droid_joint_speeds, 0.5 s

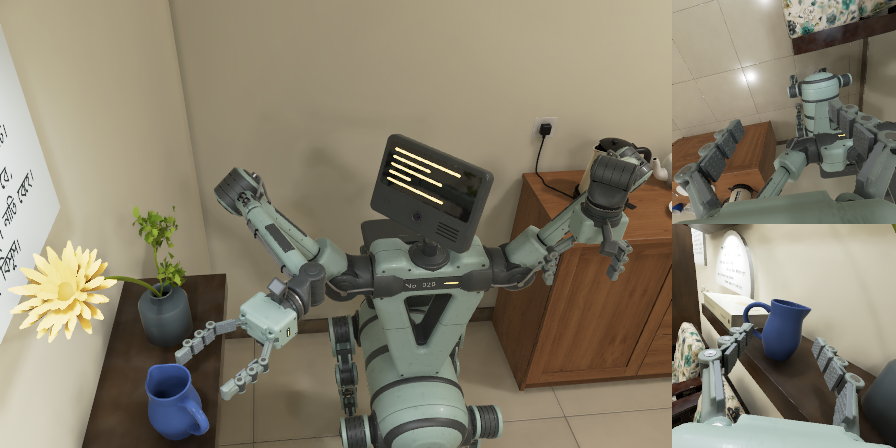R joints 2 140 18 108 -128 69 91, 575 -471 1318, 72 -69 1, -69 -72 0, 88. L joints -5 146 49 85 -29 115 -140, 355 215 1244, 0 0 -100, 0 -100 0, 116. Torso joints 275. Camera 1180 -340 2049, -79 8 -61, 10 100 0

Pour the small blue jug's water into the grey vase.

[-0.07, -0.08, 0.07, -0.05, -0.06, 0.02, -0.06, 0.24, 0.00, 0.00, 0.00, 0.01, 0.00, 0.00, 0.00, 0.00, 0.002]
